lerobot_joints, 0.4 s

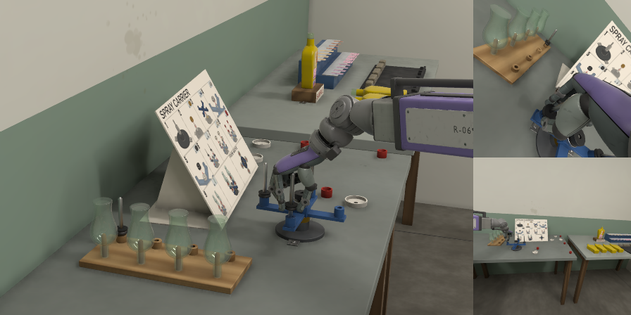R joints 39 79 44 28 -52 -51, 563 -306 99, 0 0 -100, 100 0 0, 21, tips 14 27 122, 23 62 123, 6 63 123, -8 29 64, -17 31 57. Torso joints 701. Base. Camera 240 1141 720, 27 -90 -33, -95 -30 2
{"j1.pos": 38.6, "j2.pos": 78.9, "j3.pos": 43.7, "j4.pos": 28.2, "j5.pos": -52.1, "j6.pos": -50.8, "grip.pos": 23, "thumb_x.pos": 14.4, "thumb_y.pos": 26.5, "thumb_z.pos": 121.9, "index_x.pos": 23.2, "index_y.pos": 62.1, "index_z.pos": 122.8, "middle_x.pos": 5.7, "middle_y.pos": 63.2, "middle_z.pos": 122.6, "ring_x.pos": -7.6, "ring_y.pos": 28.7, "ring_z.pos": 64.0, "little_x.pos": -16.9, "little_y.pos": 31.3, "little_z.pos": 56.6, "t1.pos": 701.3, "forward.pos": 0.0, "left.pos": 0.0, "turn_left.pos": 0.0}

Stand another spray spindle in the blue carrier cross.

{"j1.pos": 38.6, "j2.pos": 78.6, "j3.pos": 43.5, "j4.pos": 28.4, "j5.pos": -51.8, "j6.pos": -51.0, "grip.pos": 6, "thumb_x.pos": 15.3, "thumb_y.pos": 37.2, "thumb_z.pos": 118.9, "index_x.pos": 22.3, "index_y.pos": 56.6, "index_z.pos": 121.8, "middle_x.pos": 5.6, "middle_y.pos": 58.1, "middle_z.pos": 120.6, "ring_x.pos": -7.8, "ring_y.pos": 29.0, "ring_z.pos": 62.7, "little_x.pos": -16.4, "little_y.pos": 31.3, "little_z.pos": 57.4, "t1.pos": 701.3, "forward.pos": 0.0, "left.pos": 0.0, "turn_left.pos": 0.0}
